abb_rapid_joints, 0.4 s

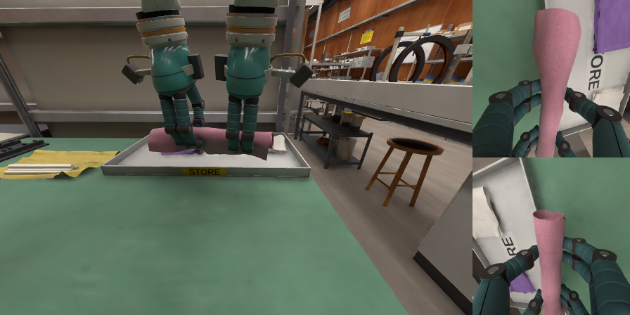R joints 116 37 -105 96 96 -59 -88, 492 -16 106, 25 2 -97, -95 20 -24, 23, tips 0 -22 145, 12 18 147, -12 18 146. L joints 119 46 -115 97 -75 48 57, 513 79 108, 22 -11 -97, 96 -17 24, 23, tips 0 23 146, 12 -16 147, -12 -18 147. Torso joints 484. Base. Head 0 26. Camera 200 -1 211, 90 0 -44, 0 -100 0
T_ROB_R: MoveAbsJ [116.1,36.7,-104.9,95.8,96.0,-59.5,-87.5], vmax, fine, tool0;
T_ROB_R: g_MoveTo 22.5;
T_ROB_R: Set_thumb [0.0,-21.8,144.9];
T_ROB_R: Set_index [11.5,17.8,146.8];
T_ROB_R: Set_middle [-11.5,18.0,146.5];
T_ROB_L: MoveAbsJ [119.3,46.0,-114.9,97.4,-74.6,48.0,56.7], vmax, fine, tool0;
T_ROB_L: g_MoveTo 22.5;
T_ROB_L: Set_thumb [0.0,22.9,146.0];
T_ROB_L: Set_index [11.5,-15.5,147.3];
T_ROB_L: Set_middle [-11.5,-17.9,146.9];
Set_torso [483.9];
Set_base [0.0,0.0,0.0];
Set_head [-0.1,25.8];

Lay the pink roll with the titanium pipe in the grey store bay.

T_ROB_R: MoveAbsJ [116.1,36.5,-104.9,95.7,96.0,-59.5,-87.5], vmax, fine, tool0;
T_ROB_R: g_MoveTo 7.5;
T_ROB_R: Set_thumb [0.0,-10.8,141.3];
T_ROB_R: Set_index [11.5,8.1,143.0];
T_ROB_R: Set_middle [-11.5,8.9,143.5];
T_ROB_L: MoveAbsJ [119.3,46.1,-115.0,97.5,-74.6,47.9,56.7], vmax, fine, tool0;
T_ROB_L: g_MoveTo 8.0;
T_ROB_L: Set_thumb [0.0,10.5,142.1];
T_ROB_L: Set_index [11.5,-5.0,143.6];
T_ROB_L: Set_middle [-11.5,-8.8,143.9];
Set_base [0.0,-12.8,0.0];
